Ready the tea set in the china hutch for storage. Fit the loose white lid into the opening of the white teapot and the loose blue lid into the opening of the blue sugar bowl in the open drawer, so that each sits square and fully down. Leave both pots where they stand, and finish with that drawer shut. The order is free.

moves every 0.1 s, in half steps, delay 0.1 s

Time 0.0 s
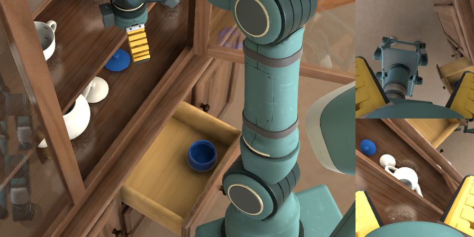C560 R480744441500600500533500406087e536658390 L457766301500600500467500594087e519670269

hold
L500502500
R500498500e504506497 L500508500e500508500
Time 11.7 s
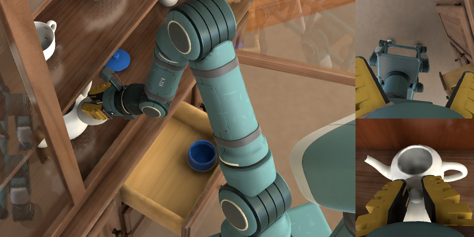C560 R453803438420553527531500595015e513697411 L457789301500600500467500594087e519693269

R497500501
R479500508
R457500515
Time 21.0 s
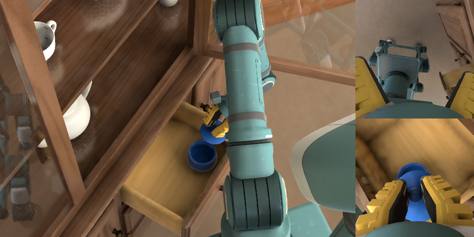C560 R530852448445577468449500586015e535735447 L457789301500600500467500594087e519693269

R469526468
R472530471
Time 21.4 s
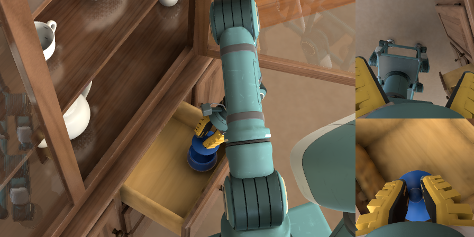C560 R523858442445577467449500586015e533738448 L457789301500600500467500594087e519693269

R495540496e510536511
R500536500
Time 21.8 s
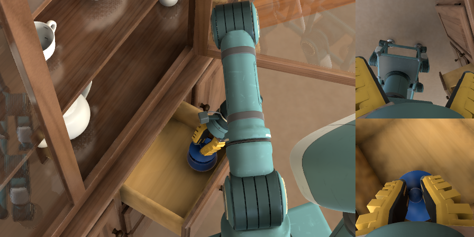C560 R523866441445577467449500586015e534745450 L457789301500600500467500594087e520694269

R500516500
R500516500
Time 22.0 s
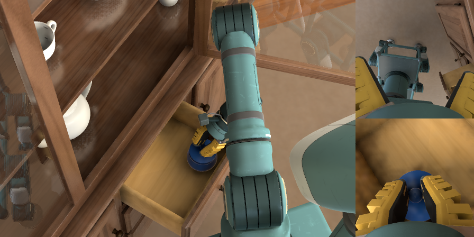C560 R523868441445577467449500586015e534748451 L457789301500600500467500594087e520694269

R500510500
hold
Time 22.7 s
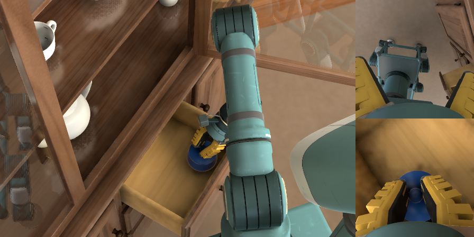C560 R523869441445576467449500586020e534749451 L457789301500600500467500594087e520694269

hold
hold
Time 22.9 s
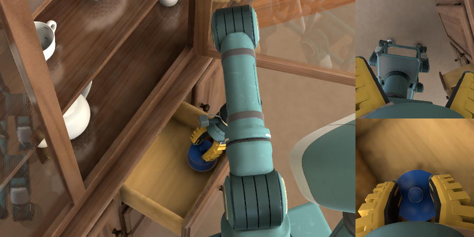C560 R523870441445577467449500586038e535750451 L457789301500600500467500594087e520694269

hold
hold
R500472500
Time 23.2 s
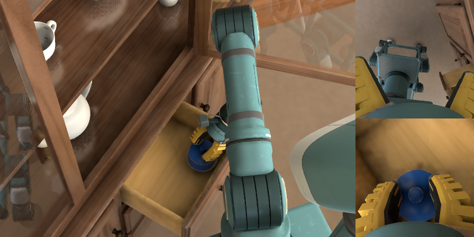C560 R523870441445577467449500586038e535750451 L457789301500600500467500594087e520694269

R504442502500500500497
R508424502502504496500
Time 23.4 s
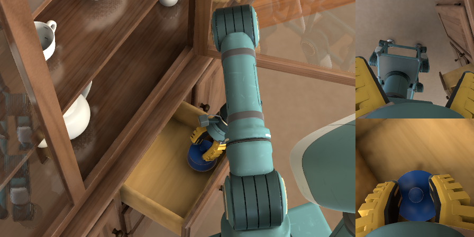C560 R523866442444576467449500586038e534744450 L457789301500600500467500594087e520694269

R514426498501510494492
R523442493501518489500
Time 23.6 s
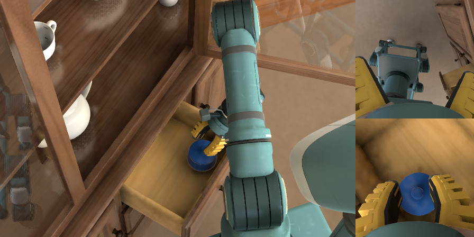C560 R524860442445577468450500587036e534740448 L457789301500600500467500594087e520694269

R533466487501528483494
R535480486502532481500
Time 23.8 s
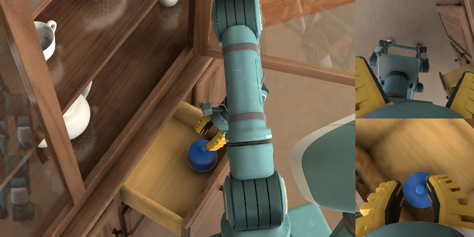C560 R526853441446579472456501590031e534732445 L457789301500600500467500594087e520694269

R537480487503532479493
R541482484503532479500
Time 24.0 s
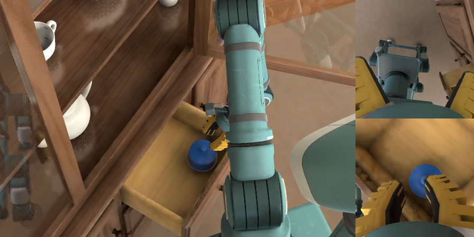C560 R531850439450584481470504595024e535726442 L457789301500600500467500594087e520694269

R544486481503532479491
R553492476503534479500
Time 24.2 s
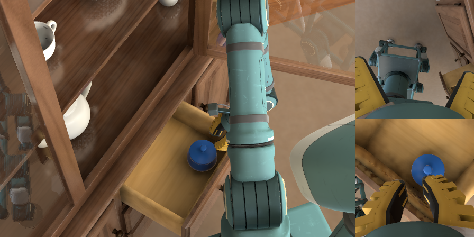C560 R535849437455588488482504598018e536723441 L457789301500600500467500594087e520694269

R560498475505532480493
R566504471503532479500e510502502
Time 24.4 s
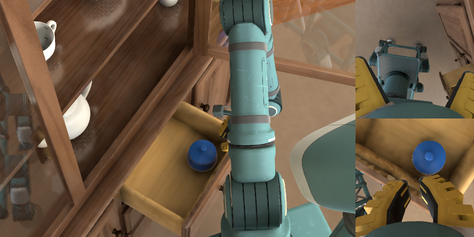C560 R539848435459591493491504600015e537722440 L457789301500600500467500594087e520694269

R568510472502530481492e504516511
R558538476503528484500
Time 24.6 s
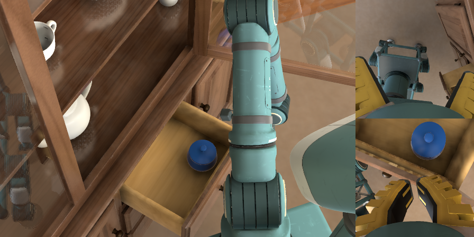C560 R546848432465594498503503600008e539722440 L457789301500600500467500594087e520694269

R546568482502522486500
R521588492502514492500
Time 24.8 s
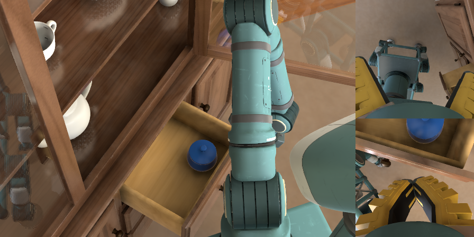C560 R553851430470595503514501599000e540726443 L457789301500600500467500594087e519693269

R498590504
R475562515
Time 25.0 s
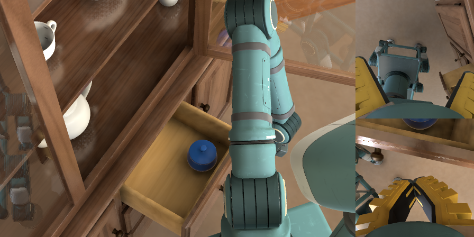C560 R556860429474596505519500598000e541736447 L457789301500600500467500594087e519693269

R459526525
R442504535503500508500e484492497
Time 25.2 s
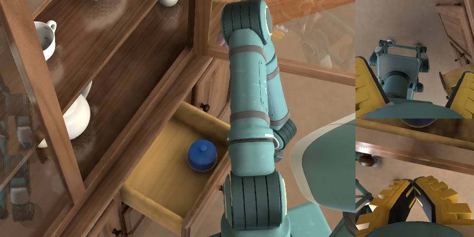C560 R553868430474596505520500598000e539744450 L457789301500600500467500594087e519693269

R427500543504500520500
R420500549504498524500
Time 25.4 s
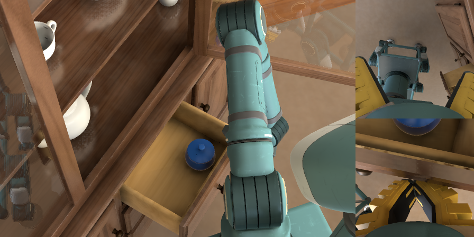C560 R548869433472596506520500598000e537743450 L457789300500600500467500594087e519693269

R415498550506498525500
R414496550506500525500
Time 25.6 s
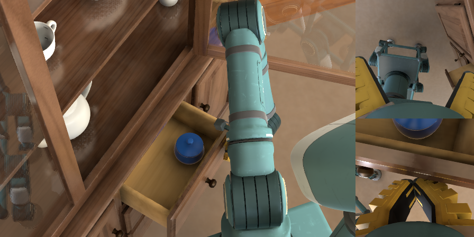C560 R540869438464593507520500598000e537743450 L457789301500600500467500594087e519693269

R412496551506500525500
R414496550506498525500
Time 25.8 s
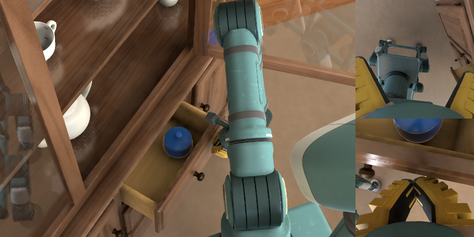C560 R530869445455589509520500598000e534744450 L457789301500600500467500594087e519693269

R418496548506498525500e495510502
R427496543505498522500e495510502
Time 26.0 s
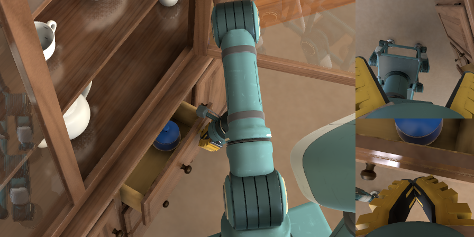C560 R523869449449586510520500598000e534744450 L457789301500600500467500594087e519693269

R439496536504500515500e493508501
R454496527503500508500e491502500
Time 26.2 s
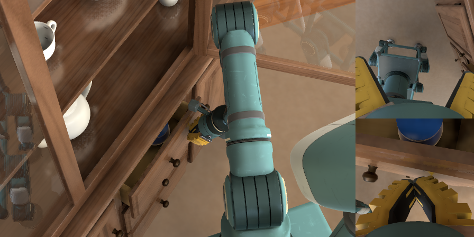C560 R515869453443581511520501598000e533745450 L457789301500600500467500594087e520694269

R467496520
R485500508
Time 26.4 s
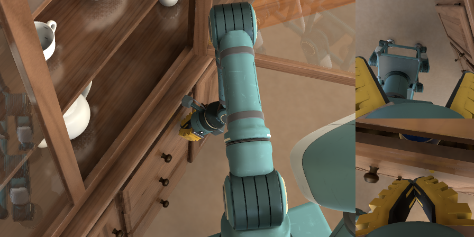C560 R509869457440579512520500598000e532746450 L457789301500600500467500594087e519693269

R496500505
hold
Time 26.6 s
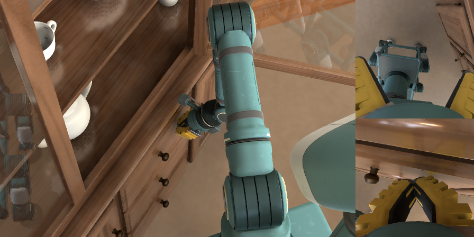C560 R509869457440579512520500598000e532746450 L457789301500600500467500594087e519693269

hold
R514498493
R533492480502500501531
